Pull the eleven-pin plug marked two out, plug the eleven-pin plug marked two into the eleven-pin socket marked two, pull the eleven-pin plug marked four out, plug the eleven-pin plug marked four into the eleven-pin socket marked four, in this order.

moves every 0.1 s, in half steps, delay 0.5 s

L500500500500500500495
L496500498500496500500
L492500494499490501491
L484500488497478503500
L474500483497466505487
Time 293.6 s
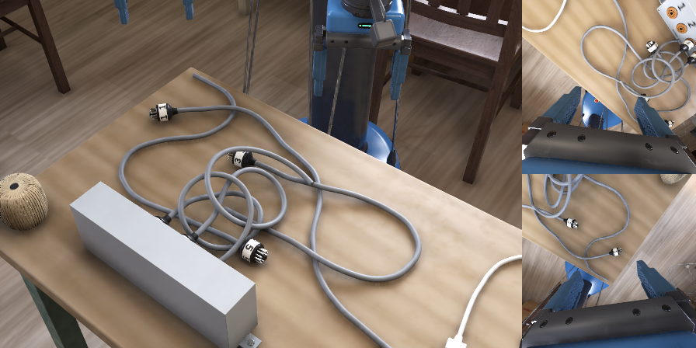C546 R454647481502600490400501494094e468613561 L529646430498600494400498508094e556613505

L463502479494454508500
L453502475494444511495
L445500468493436514500
L437498468493430517496
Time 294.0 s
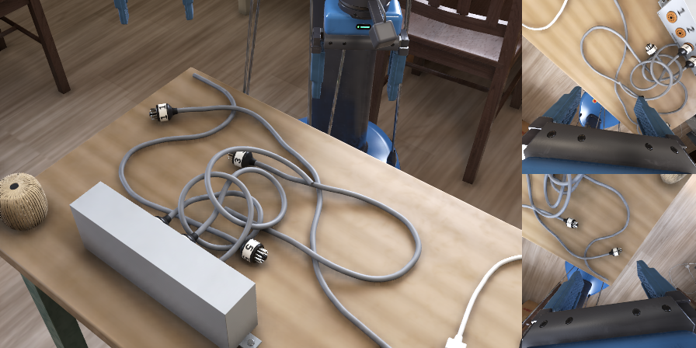C546 R454647481502600490400501494094e468613561 L527647429497600492400497499085e556613504

L430498469496424520500
L425498470497418524495
L421496471498416528500
L417494475501414531496
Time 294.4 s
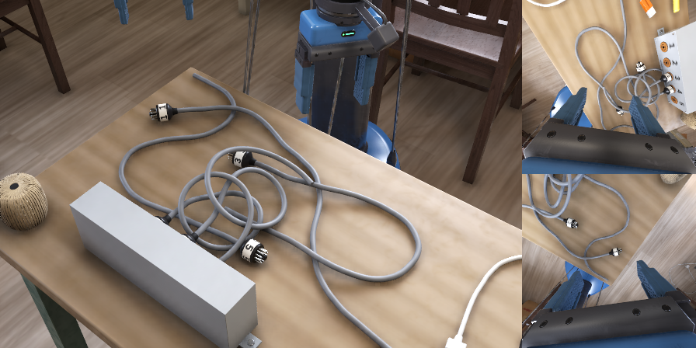C546 R454647481502600490400501494094e468613561 L517647423494599486410489459075e553612501

L415492479502416533500
L415492482504418534495
L417492488506420534500
L420490491508426536496
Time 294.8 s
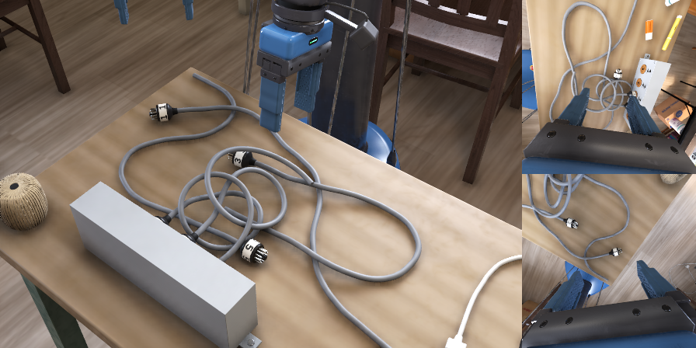C546 R454647481502600490400501494094e468613561 L500647416487597478453475415066e547610496

L425488494509432535500
L432490499511440533495
L441490499510448529500
L450492501508456525496
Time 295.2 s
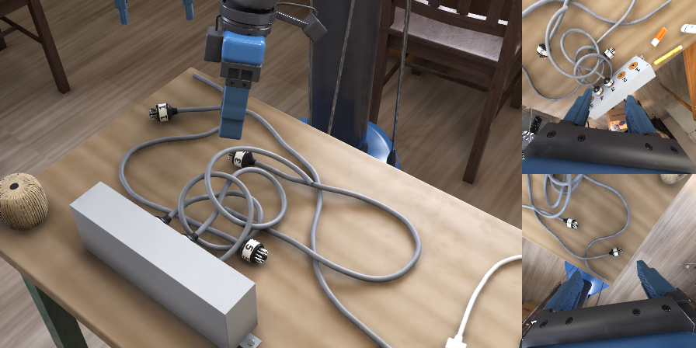C546 R454647481502600490400501494094e468613561 L481645413480594471519475405057e540607492

L462492502507470520500
L477494501506480513500
L489496502502490506500
L496498501500496503500
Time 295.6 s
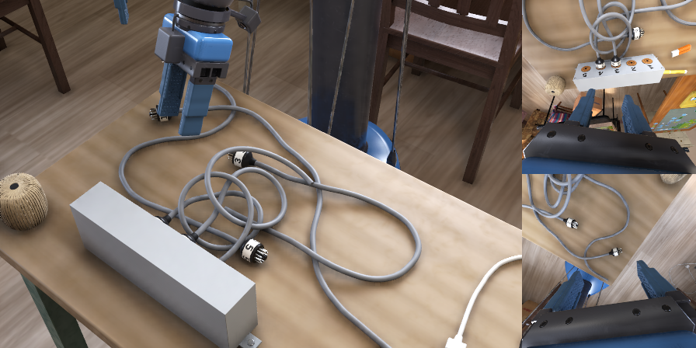C546 R454647481502600490400501494094e468613561 L466643412472590467565492424048e535605490

hold
hold
L501502501
R500508500e500508500 L500508500e500508500
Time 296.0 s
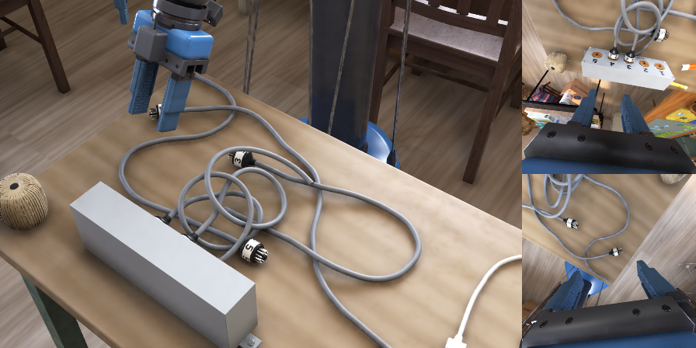C546 R454647481502600490400501494094e468613561 L459642412469588465577503437044e532604490

R500520500e500522500 L500520500e499522499
R500534500e500536500 L500534500e499534499
R500544500e500540503 L500546500e500540500
R500552500e501540504 L500550500e501540501
R500546500e500540503 L500544500e500538500
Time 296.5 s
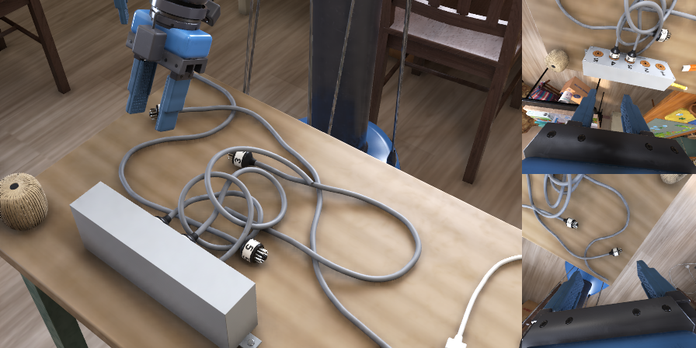C546 R454647481502600490400501494094e468613561 L459642412468588465578503437044e532604490

R501538501e500540500 L500538500e500540500
R501536501e500540500 L501536501e500540500
R500538500e500540500 L501538501e500540500
R500538500e500540500 L500538500e499540499
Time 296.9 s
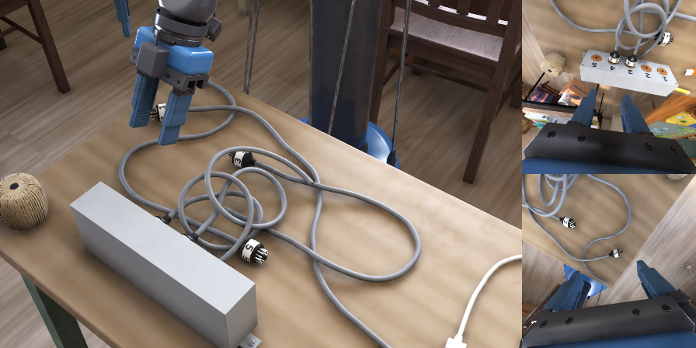C546 R454656481502600490400501494094e468622561 L459651412468588465578503437044e533613490

R500538500e500540500 L500538500e499540499
R500540500e500540500 L500540500e500540500
R500538500e500540500 L500540500e500540500
R500536500e500540500 L500536500e499540499
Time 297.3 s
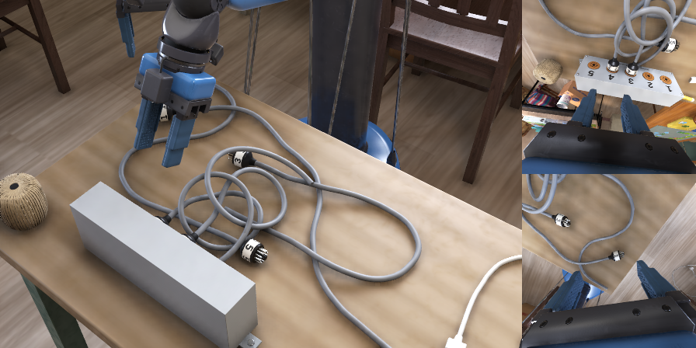C546 R454665481502600490400501494094e468631562 L459660412468588465578503437044e533622490

R500528500e500540497 L500528500e499538499
R500516500e500528497 L500514500e499526499
hold
hold
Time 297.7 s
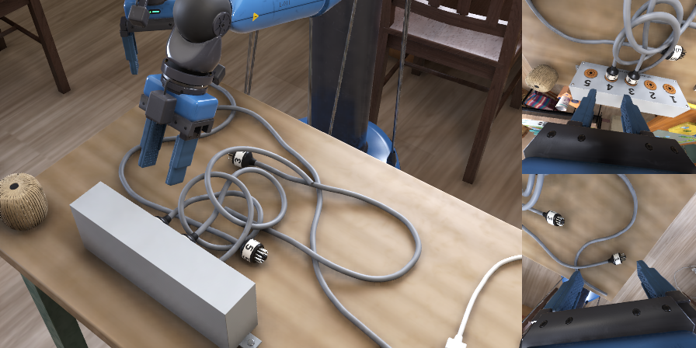C546 R454674481502600490400501494094e468640562 L459670412468588465578503437044e533631490

hold
hold
hold
L499514496506500495500
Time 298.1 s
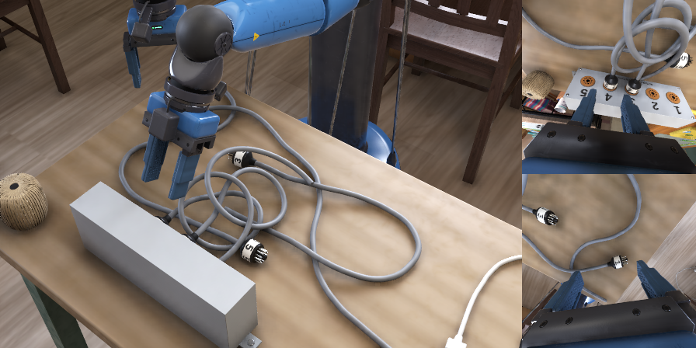C546 R454679481502600490400501494094e468645561 L459674412468588465578503437044e532636490

L496530493511500488496
L491544487517500483500
L490552485518500481500
L491550487514500485500
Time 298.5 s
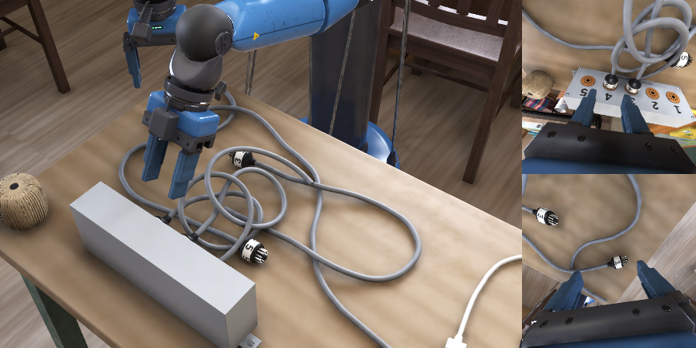C546 R454679481502600490400501494094e468645561 L459674412468588465578503437044e532636490

L492544491507500493500
L493534493
L498526494
L499514499
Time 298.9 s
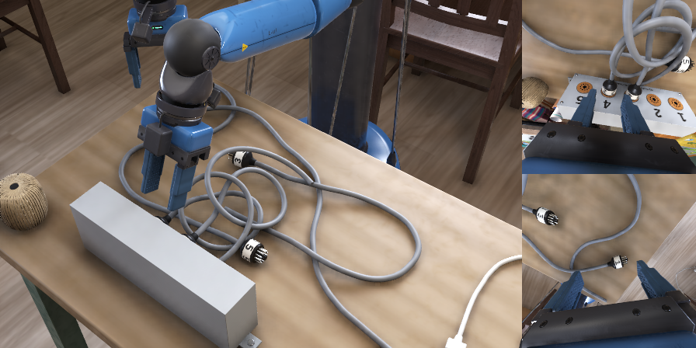C546 R454679481502600490400501494094e468645561 L458682410478594474578501437044e525629482

hold
hold
L500500500500500500460
hold
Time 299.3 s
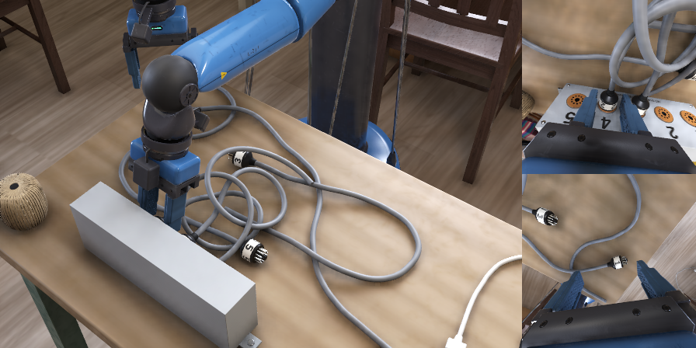C546 R454679481502600490400501494094e468645561 L456691408482596479578500437040e521625478

hold
hold
hold
hold
hold
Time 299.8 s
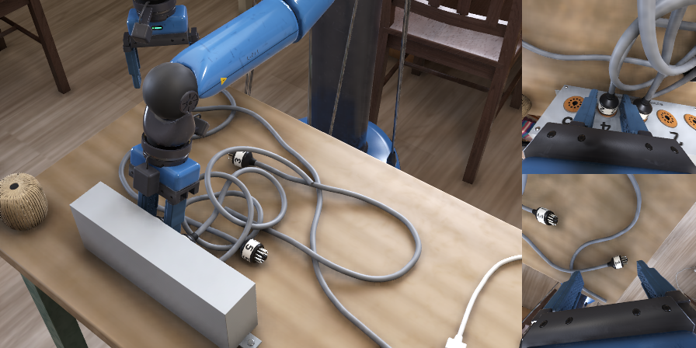C546 R454679481502600490400501494094e468645561 L456693408482596479578500437040e521625478

hold
L504500504
L505500509501498499500
R501498501 L506502516503494497500
L506502522503492497500
L513502518503504497500
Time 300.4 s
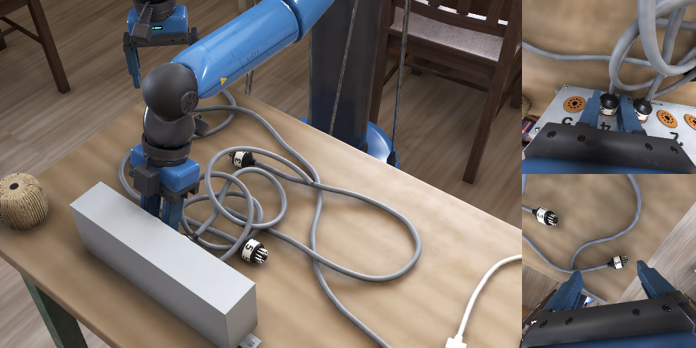C546 R454679481502600490400501494094e468645561 L456693408482596479578500437030e521625478

L519502512504516499500
L515502516504504496500
L506502522503486495500
L512502519504498496500
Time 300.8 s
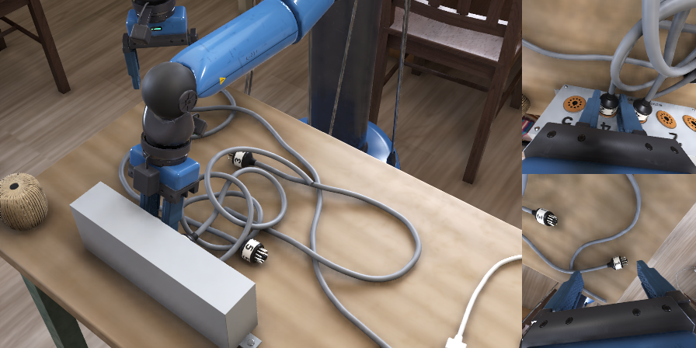C546 R453679480502600491400501494094e468645561 L456693408483596478580500440030e521626479

L519502512504514499500
L513502518503502497500
L507502523504486496500
L512502519504498496500
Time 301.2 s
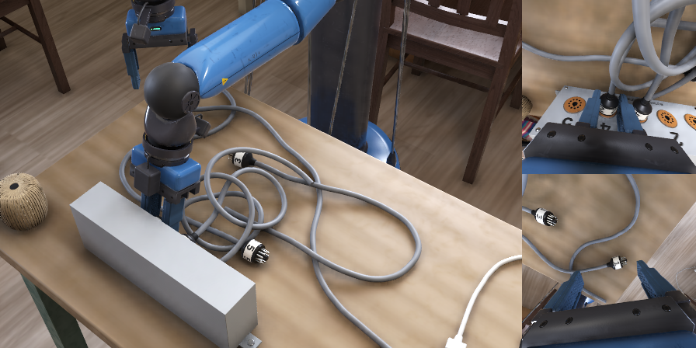C546 R453679480502600491400501494094e468645561 L456693408483596477580500440030e521626479

L520502514504514496500
L515502516504504496500
L507502523504488496500
L512502519504498496500
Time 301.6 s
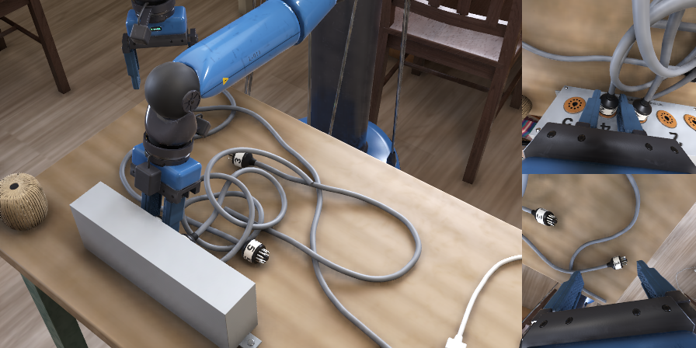C546 R453679480502600491400501494094e468645561 L456693408483596477580500440030e522626479

L520502514506514498500
L516502518504502496500
L507502523503486495500
L512502519503498497500
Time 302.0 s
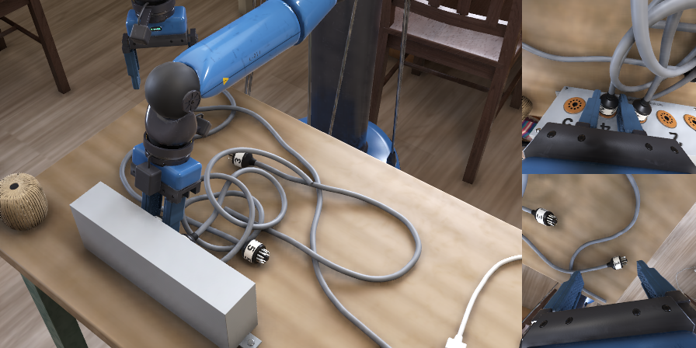C546 R453679480502600491400501494094e468645561 L456693408483596477579500439030e522626479

L520502514504514499500
L515502516504502496500
L504502520504486496500
L508504512503498497500
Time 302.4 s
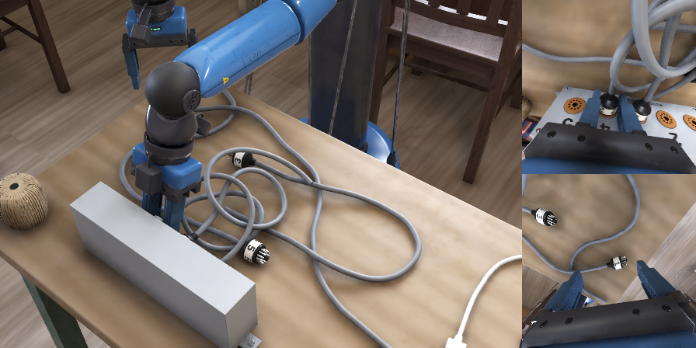C546 R453679480502600491400501494094e468645561 L456693409483596477580500440030e522626479

L511504501501514499500
L503502500500502500500
L493500507500488500500
L499498501500498500500
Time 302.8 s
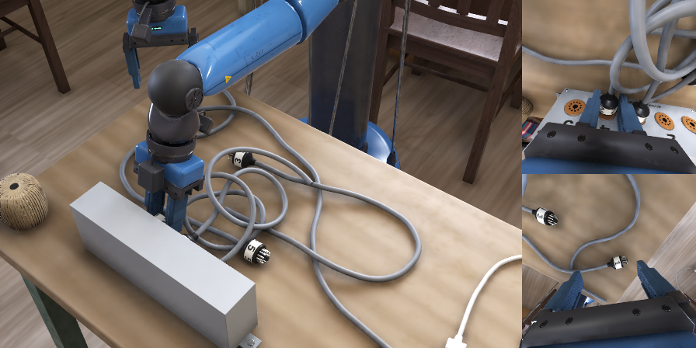C546 R454679481502600490400501494094e468645561 L458693410484596479580500440030e523627480

L510496494500514500500
L509498498500508500500
L500500506500494500500
hold
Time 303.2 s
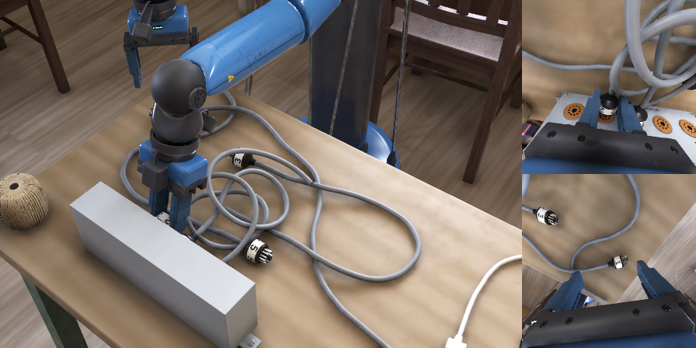C546 R454679481502600490400501494094e468645561 L458694411484596479579500439030e523628481

hold
hold
hold
hold
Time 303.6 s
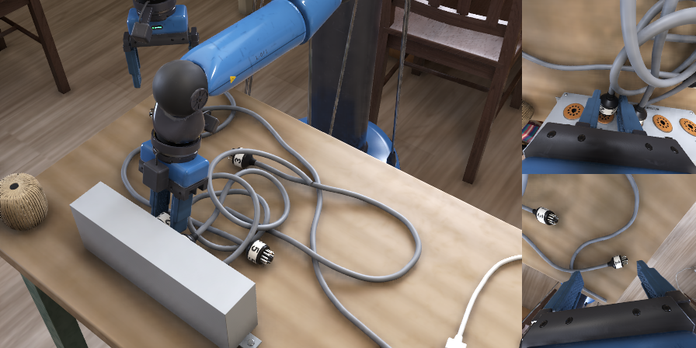C546 R454679481502600490400501494094e468645561 L459693411483596480577501437030e524628480

L501496501
hold
hold
hold
L502486506499500501500
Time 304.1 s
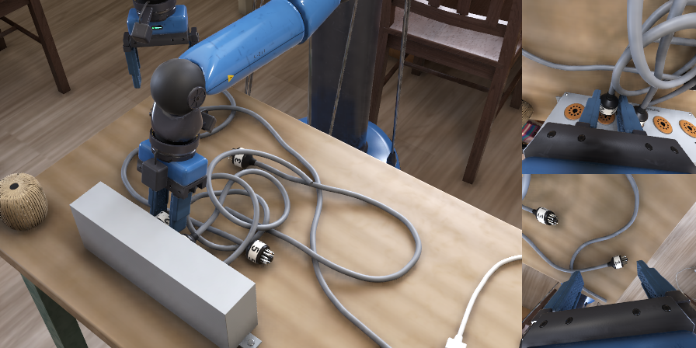C546 R454679481502600490400501494094e468645561 L459693411483596480578500437030e524628481

L502468511497498503500
L498448513
L495434507500500500500
L500432500
L509442495500500500500
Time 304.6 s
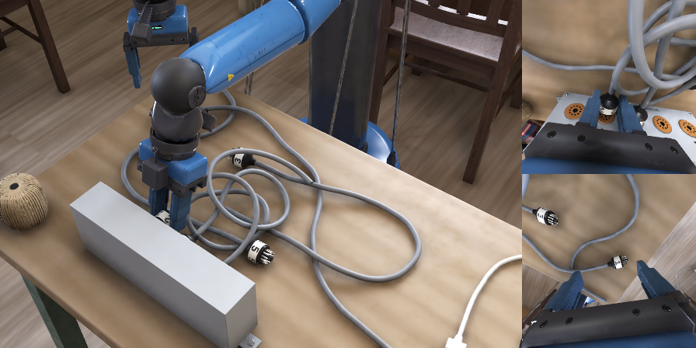C546 R454679481502600490400501494094e468645561 L459693411483596480578500437030e524629481

L516472485491500508500
L521504481481500514500
L525524480476500518500
L530530479475500520500
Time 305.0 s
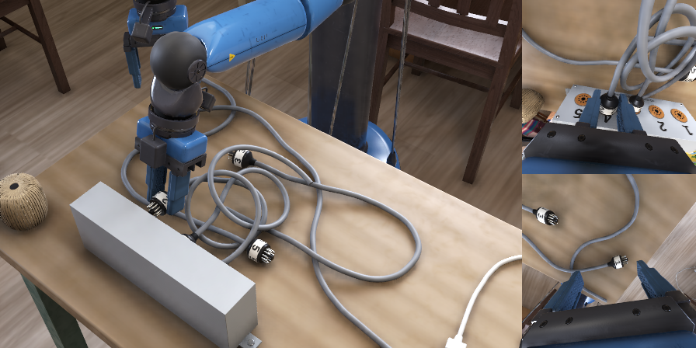C546 R454679481502600490400501494094e468645561 L459681413482596478578501437030e525630483

L537528472479500516500
L543524467487500509500
L552516459493500504500
L558510457497500500500
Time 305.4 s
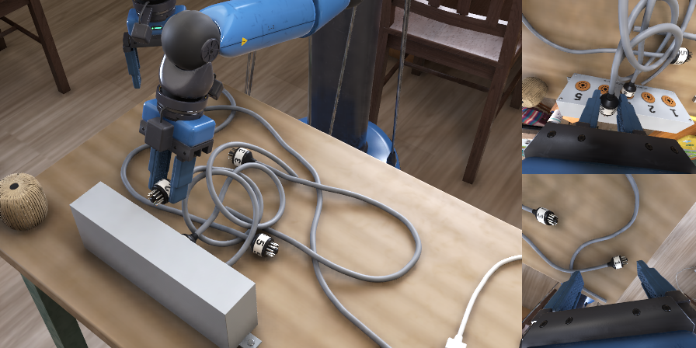C546 R454679481502600490400501494094e468645561 L462677410474592469578501437030e532635487

L549512462503500495500
L537518470509502489500
L524526479518502484500
L515532484524502479500
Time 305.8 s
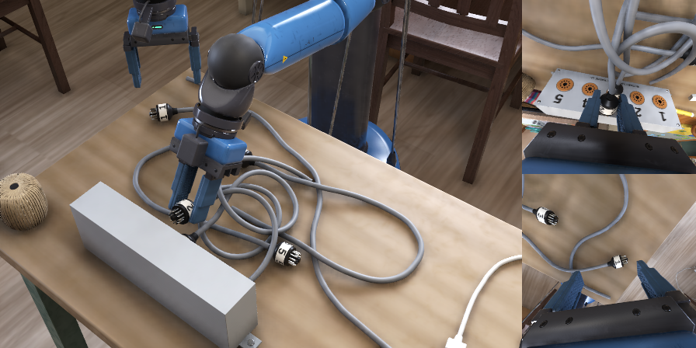C546 R454679481502600490400501494094e468645561 L470683403465584458578501438030e540639491

L511532488524502479500
L508528491519502483500
L506514495512502489500
L506504498
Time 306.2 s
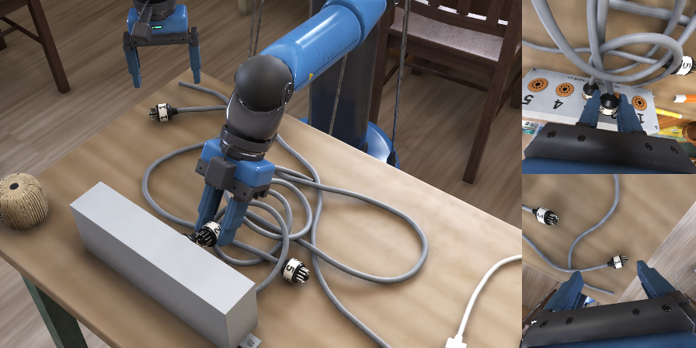C546 R454679481502600490400501494094e468645561 L479686396469587463578501438030e539636484

hold
hold
L503502495503504503500
L503500495505506506500
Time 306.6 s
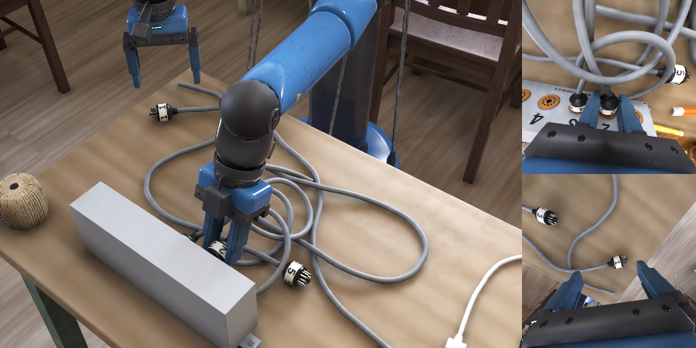C546 R454679481502600490400501494094e468645561 L480692394481596478579501438031e533629475

L505500493504508507500
L503500492504506507500
L501500492
L499500493
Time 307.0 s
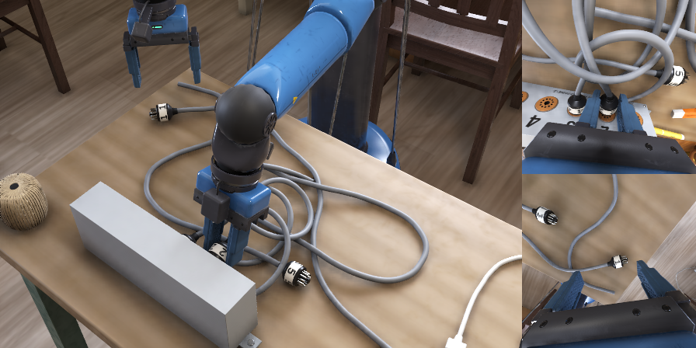C546 R454679481502600490400501494094e468645561 L480692394481596479579502438031e533629474

L499502493500504500500
L499502490
L499504487496502501500
L498506489491502505500
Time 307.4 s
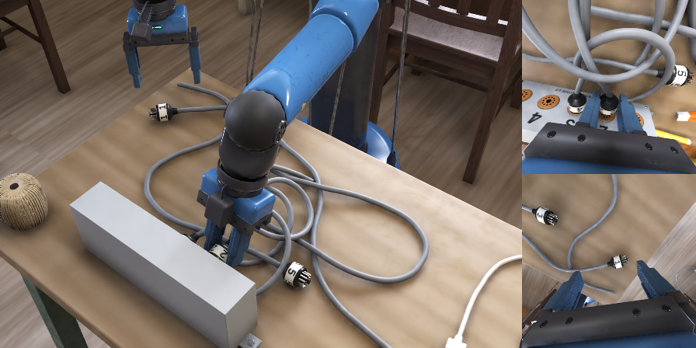C546 R454679481502600490400501494094e468645561 L480692394476596484577509436031e534627472

L499508490488502508500
L498510489487502509500
L497512487487502509500
L497512487487502509500
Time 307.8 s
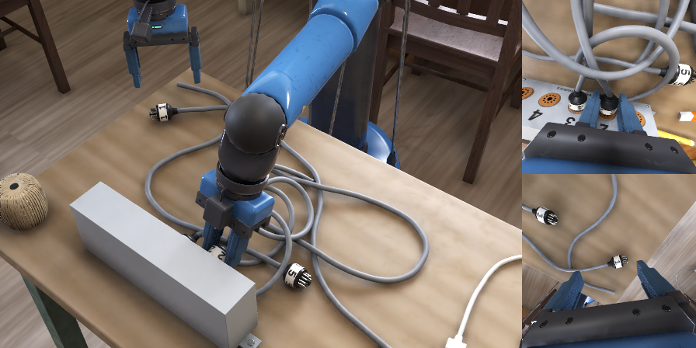C546 R454679481502600490400501494094e468645561 L480692393475596484576509436031e534627471

L495512486490502506500
L494512484493502504500
L493512483
L493510483
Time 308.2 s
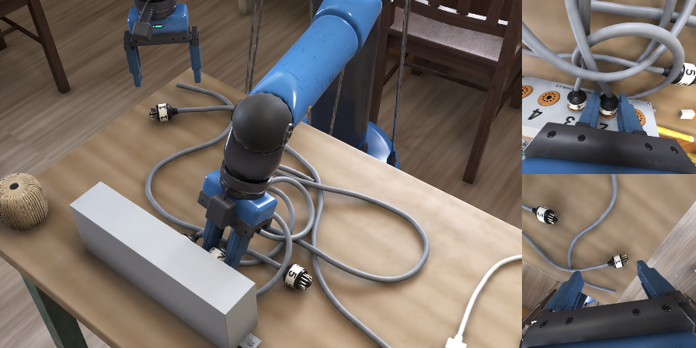C546 R454679481502599490400501494094e468645561 L479692392469592477576509435031e536630475

L499506490500500497500
L503504495502500496500
L503504497
hold
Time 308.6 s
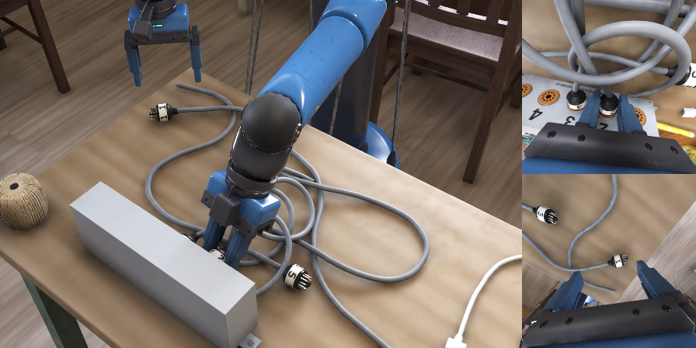C546 R454679482502599490400501494094e468645561 L479693391465589472575509434031e538632477

hold
L502506496499502499510
L502506496499502499504
L503506497500502497500
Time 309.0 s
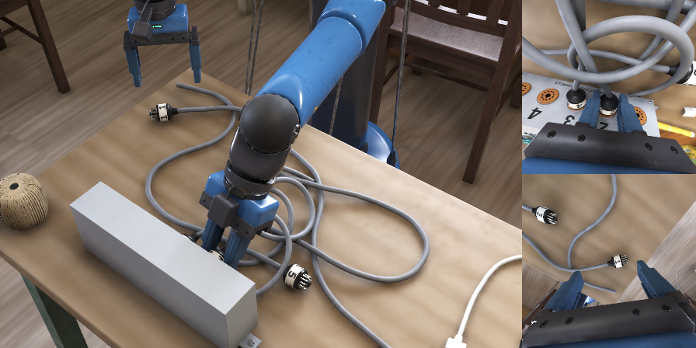C546 R454679481502600490400501494094e468645561 L478693391466590473575509435031e537632477

L509506508507500486500
L516504518513498475500
L520502525516498473500
L520500525514496474500
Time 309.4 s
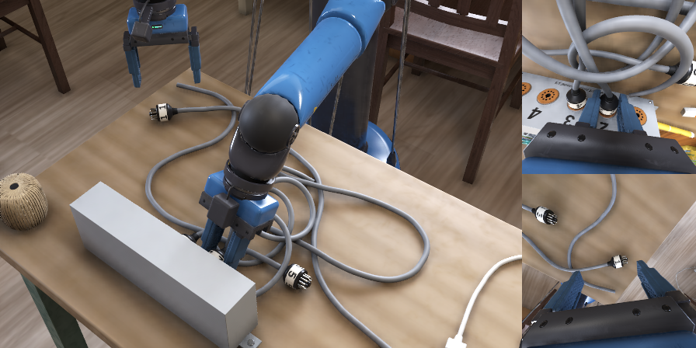C546 R454679481502600490400501494094e468645561 L478693391466590473575509435031e537631476

L512498516509496484500
hold
hold
L500500500501502499483
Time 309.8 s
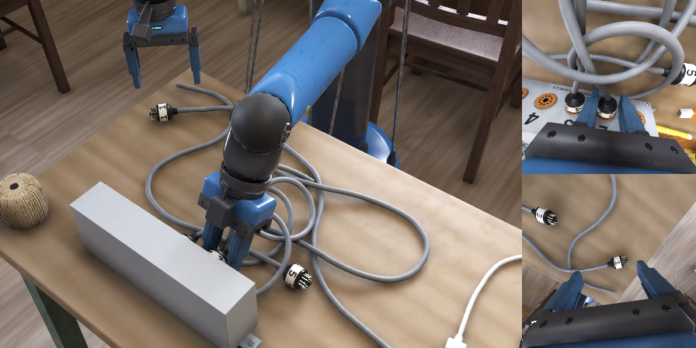C546 R454679481502600490400501494094e468645561 L481693393477595478577504436035e534629474

hold
L500500500500500500500
hold
hold
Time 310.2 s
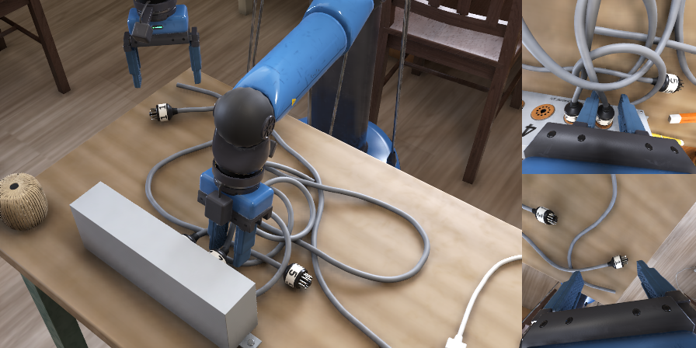C546 R454679481502600490400501494094e468645561 L483693396487598483578500438035e533628473

hold
hold
L499500490499502501500
L493500483497504500500
